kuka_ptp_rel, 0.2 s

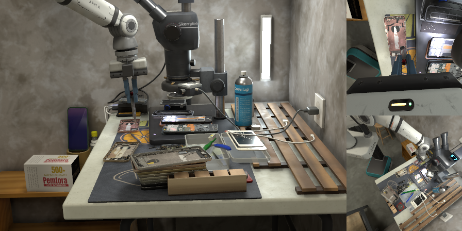R joints -90 64 56 -3 57 -47, 68 726 101, 4 5 -100, 66 75 6, 10. Torso joints 508. Camera 1230 -196 450, -70 66 -27, 69 72 -4

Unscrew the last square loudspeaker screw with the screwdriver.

PTP_REL {A1 -0.03, A2 -0.15, A3 -0.44, A4 -0.02, A5 0.61, A6 -0.55}
GRIP(0.6)
